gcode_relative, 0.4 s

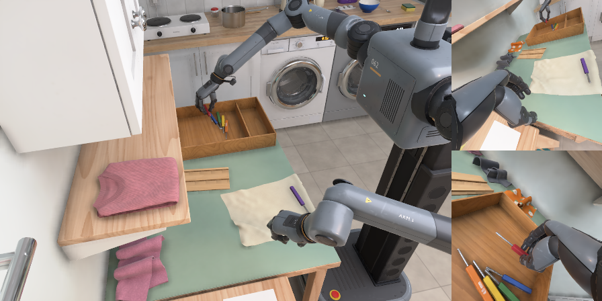R 601 -505 923, 1 -1 -100, 98 21 1, 8, tips 17 35 123, 25 60 125, 6 60 124, -14 58 121. L 464 254 980, -14 -11 -98, -67 75 1, 40, tips 17 -19 123, 26 -75 125, 6 -75 125, -13 -40 67. Base. Camera 681 720 1699, -9 -76 -64, -99 16 -5

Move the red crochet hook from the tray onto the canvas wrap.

T1 G91 G1 X-26.8 Y41.1 Z22.2 A0.0 B0.0 C0.0 S0.0
T2 G91 G1 X0.0 Y0.0 Z0.0 A0.0 B0.0 C0.0 S39.9
